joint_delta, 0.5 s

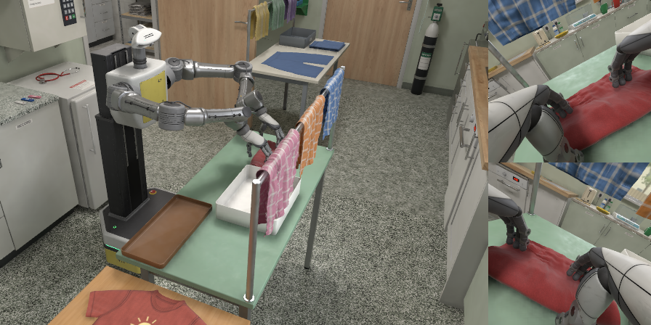R joints 89 43 -85 86 -118 56 -102, 710 -26 854, 3 18 -98, 100 -1 3, 69, tips 12 8 134, 25 94 135, 7 94 135, -11 95 131. L joints 73 54 -78 110 45 -63 88, 709 117 854, 3 -17 -98, -100 -1 -3, 69, tips 12 -9 134, 25 -93 135, 6 -94 135, -12 -94 131. Torso joints 594. Base. Camera 1291 -1656 1847, -32 80 -51, 92 39 4

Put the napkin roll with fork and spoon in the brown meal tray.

R489493495499482495513501t500500500i500500500m500500500r500500500 L484494497494481509503501t500500500i500500500m500500500r500500500
